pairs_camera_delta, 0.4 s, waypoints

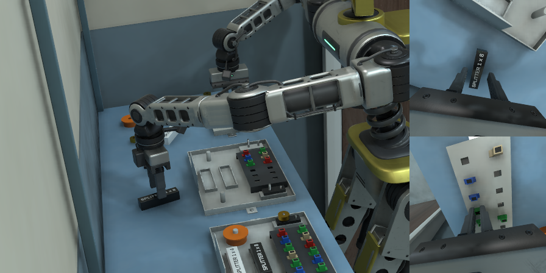R 80 -93 2058, 10 88 46, -98 16 -10, 12. L -114 124 1652, 10 88 46, 38 39 -84, 46. Base. Camera 897, -10 -88 -46

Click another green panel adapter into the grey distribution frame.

R: position x=-4 y=-31 z=-27 rotation rx=+0.3 ry=+0.0 rz=+0.0 grip=-4 | L: position x=+0 y=+1 z=+0 | base forward=+0 left=+0 turn_left=+0.0
